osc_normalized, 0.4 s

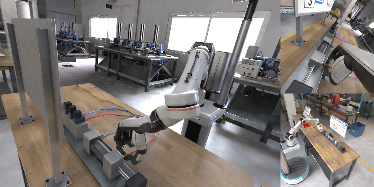R 776 115 41, 15 -1 -99, -1 -100 1, 1, tips 24 50 155, 26 80 156, 9 63 90, -14 61 80, -31 59 72. Base. Camera 1067 422 445, -68 -64 -35, -71 70 11

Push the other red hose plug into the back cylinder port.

[0.035, 0.007, -0.003, 0.005, -0.001, -0.026, 1.00, 0.010, 0.064, -0.038, 0.016, -0.061, -0.045, 0.000, 0.000, -0.006, 0.002, -0.002, -0.007, 0.001, 0.001, -0.001, 0.000, 0.000, 0.000]
